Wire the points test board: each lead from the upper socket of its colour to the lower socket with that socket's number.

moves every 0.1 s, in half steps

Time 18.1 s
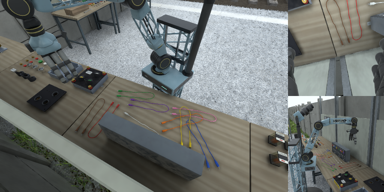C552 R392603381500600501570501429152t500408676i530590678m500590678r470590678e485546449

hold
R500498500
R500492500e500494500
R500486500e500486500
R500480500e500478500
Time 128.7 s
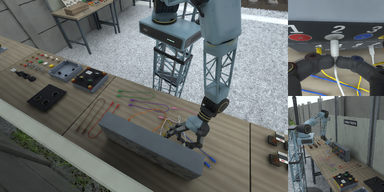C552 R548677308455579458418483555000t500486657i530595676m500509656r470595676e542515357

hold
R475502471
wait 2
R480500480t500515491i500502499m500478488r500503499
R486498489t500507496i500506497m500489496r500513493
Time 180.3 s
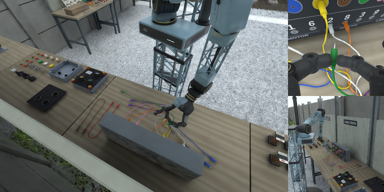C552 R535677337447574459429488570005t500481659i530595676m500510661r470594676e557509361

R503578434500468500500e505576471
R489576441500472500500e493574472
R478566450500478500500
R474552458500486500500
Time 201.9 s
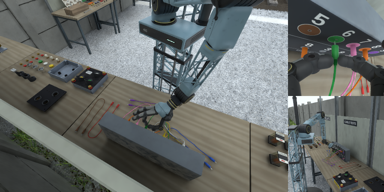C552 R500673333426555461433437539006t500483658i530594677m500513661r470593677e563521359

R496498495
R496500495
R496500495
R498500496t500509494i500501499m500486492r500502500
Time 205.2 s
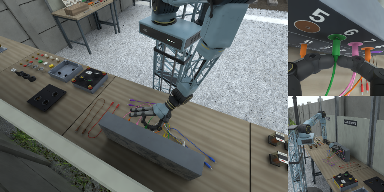C552 R498675334428560465430437535001t500486657i530620661m500510660r470618663e559519358

Rt500513493i500492506m500479487r500491507
Rt500509495i500492506m500485491r500492505
R498498496t500510494i500492506m500483489
R495500494t500512493i500492505m500480487
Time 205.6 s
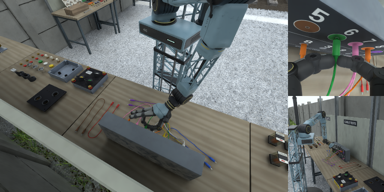C552 R498676334428560465430437535001t500486657i530611667m500510660r470604673e558519358

R493502490t500514492i500492505m500477485
R490502487t500515491i500492505m500475483
R489500484t500517490i500492505m500473481
R487500480i500492504
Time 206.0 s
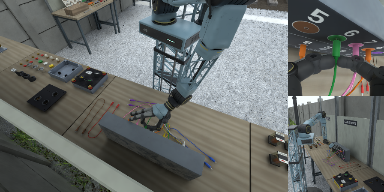C552 R497676333428560465430437535000t500487656i530602673m500510659r470602674e558520358

R487500477
R485500476t500516491
R487502480i500495502m500474483
hold
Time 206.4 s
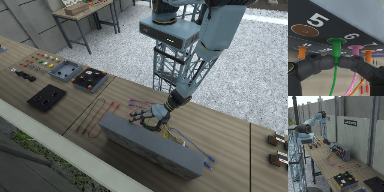C552 R496676332428560465430437535000t500487656i530599674m500510658r470602674e557520357

hold
R493498487t500515492i500497502m500475484r500503498
R497496490t500508496i500506497m500485492r500513491
R499496494t500499500i500518489m500500499r500520485
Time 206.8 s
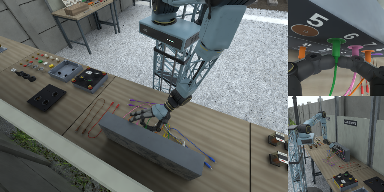C552 R496676332428560465430437535000t500487656i530601673m500510659r470604672e557520358

R502496497t500494502i500516490m500507502r500519486
R503498500t500494502i500516489m500508502r500513490
R502500504t500494502i500513490m500508502
Rt500497501m500504501r500505496
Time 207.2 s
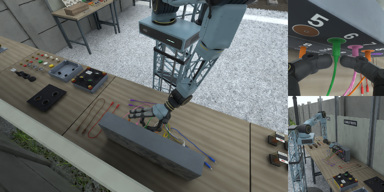C552 R497676332428560465430437535014t500481658i530621660m500518660r470616664e558519358

Rm500501500r500505496
Rm500499500r500505496
Rr500505496
R503498502503500500500t500501500r500505495
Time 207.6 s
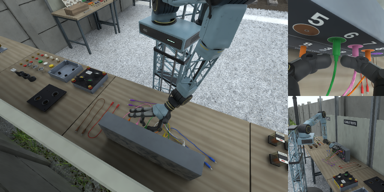C552 R497676333428560465430437535014t500480658i530625657m500518660r470621660e558519358

R509488514510494500500
R517476531521488499500r500504496
R516462548528484496500e504436528
R513452555532480494500t500498500m500501500e500422536
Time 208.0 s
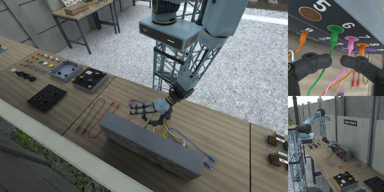C552 R500670340432567469427434517013t500481658i530625657m500518660r470621660e558511361

R508446559532480494500t500495500m500505500e490414540
R502444560532480494500e482414544
R493446558533480493500r500505496e478416546
R490446556532478492500e476418547
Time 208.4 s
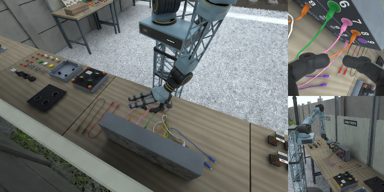C552 R501658353440576475423437490022t500476658i530625657m500522660r470623659e555493370

R485450552530476490500
R484454551529476492500r500501499
R479458547529476492500
R476462545530476490500
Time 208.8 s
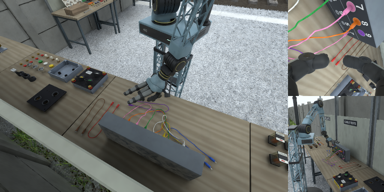C552 R498649364450585482424447462023t500476658i530625657m500522660r470625656e550478380

R473466542529476489500
R470468540526474489500
R466474537526474489500
R465478536526474489500
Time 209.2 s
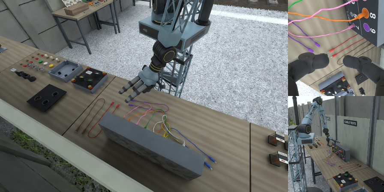C552 R491643372459591491430463439023t500476658i530625657m500522660r470625657e546469389

R464482533524472488500
R464486530523472487500
R460492530524472485500
R459496527522472484500
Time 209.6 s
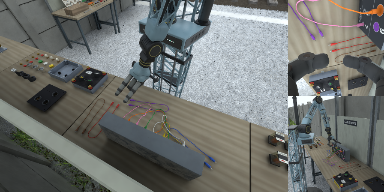C552 R484641379470595499443482420023t500476658i530625657m500522660r470625657e543466391

R459500524521472486500
R455502523519472485500
R453506522518470483500
R454510520518470483500
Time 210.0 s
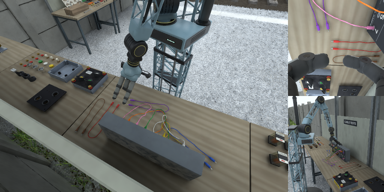C552 R475642384481598508461500408023t500476658i530625657m500522660r470625657e532467390

R454516518516470482500
R453518515516472482500
R452522514515472481500
R453526512513470480500e432532480
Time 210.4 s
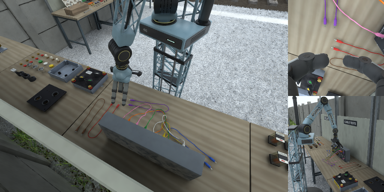C552 R465646387492598516483515403023t500476658i530625657m500522660r470625657e517471386

R453530512513470480500e430536479
R451532511513470480500e425540480
R451536508511470479500e421544482
R451540508510470477500e422548483
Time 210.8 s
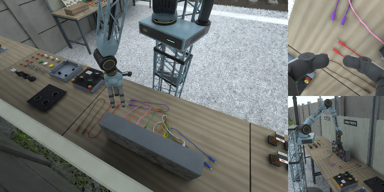C552 R455653390503597525509525404023t500476658i530625657m500522660r470625657e501480382

R454544508508472476500e421554485
R455548506508472476500
R454552505507472475500
R454554505504472475500
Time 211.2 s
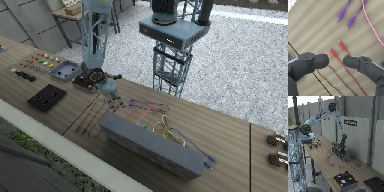C552 R445664391514593533535527410023t500476658i530625657m500522660r470625657e484493379

R454556505504472475500
R458558503504472475500
R459562501503472472500e431582495
R459564501503474472500
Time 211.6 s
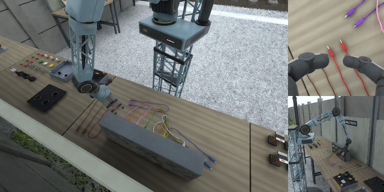C552 R436676392525588541558520421023t500476658i530625657m500522660r470625657e468509378

R462568501501474473500
R463568502501474473500
R468568503501476473500
R472568501499476472500
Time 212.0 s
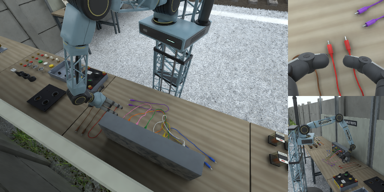C552 R429691392535581547574507434023t500476658i530625657m500522660r470625657e454529379

R477562500498478473500
R483554502498480476500e469578511
R490542500497484480500e477562510
R496530499497488485500e484546508
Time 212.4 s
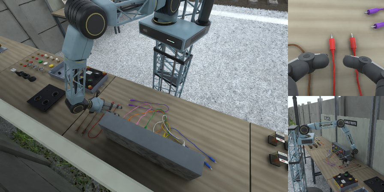C552 R426701392541575552583492445023t500476658i530625657m500522660r470625657e446547382

R497516500499494492500
hold
hold
hold
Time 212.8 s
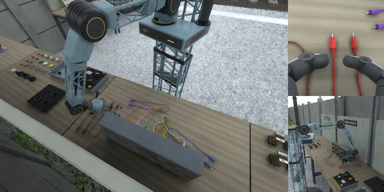C552 R426703392542574553584490446023t500476658i530625657m500522660r470625657e445550383

R506506512
R509514524500498500500
R512518530
R511520526
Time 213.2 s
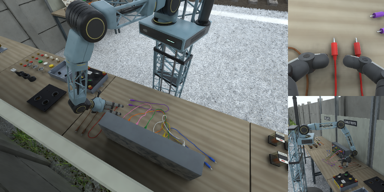C552 R428706397542574553584490447023t500476658i530625657m500522660r470625657e444551383

R508520519
R506520512
R504518505
R502514501t500502500m500498500
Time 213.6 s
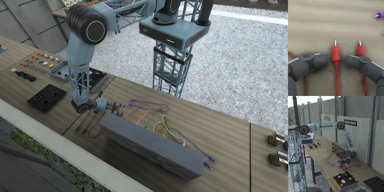C552 R429710399542574553584490447023t500476658i530625657m500522660r470625657e444554384

R500510500t500505500m500494500
R500508500
R500506500t500504500m500494500
Rt500503500m500494499
